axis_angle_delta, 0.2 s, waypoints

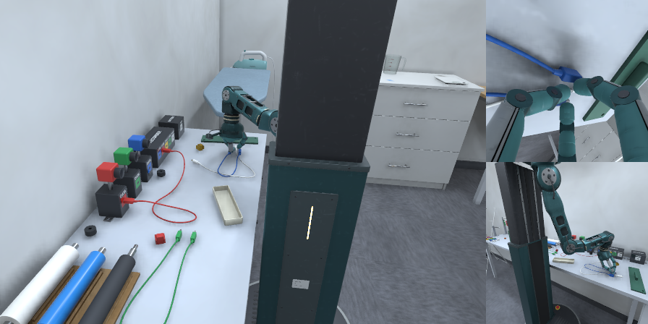R 373 264 30, 50 -2 -87, 86 -4 50, 14, tips 0 -5 150, 15 9 152, -20 12 153. Base. Camera -884 119 596, 89 7 -45, 10 -99 4

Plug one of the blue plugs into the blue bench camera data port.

position: 0.0 0.2 -0.3; rotation: 0.82 -0.57 -0.12 0.1; thumb: 0.0 0.0 0.0; index: 0.0 0.0 0.0; middle: 0.0 0.0 0.0
